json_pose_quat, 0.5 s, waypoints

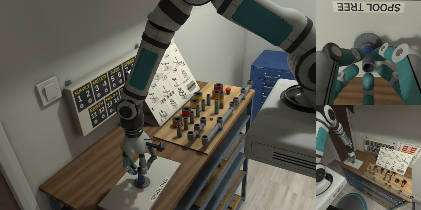R 528 198 87, 0 1 -100, 76 65 1, 29, tips 0 -23 147, 22 -7 147, 13 18 146, -13 18 146, -21 -7 146. Base. Camera 12 757 767, 51 -70 -50, -84 -54 -10
{"arm": {"position": [0.528, 0.198, 0.087], "rotation": [0.003, -0.421, -0.907, -0.006], "gripper": 0.029, "thumb": [0.000, -0.023, 0.147], "index": [0.022, -0.007, 0.147], "middle": [0.013, 0.018, 0.146], "ring": [-0.013, 0.018, 0.146], "little": [-0.021, -0.007, 0.146]}, "base": [0.000, 0.000, 0.000]}

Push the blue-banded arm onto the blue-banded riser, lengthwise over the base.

{"arm": {"position": [0.516, 0.156, 0.123], "rotation": [0.002, -0.425, -0.905, -0.006], "gripper": 0.042, "thumb": [0.000, -0.029, 0.147], "index": [0.028, -0.009, 0.147], "middle": [0.017, 0.023, 0.147], "ring": [-0.017, 0.023, 0.146], "little": [-0.028, -0.009, 0.146]}}
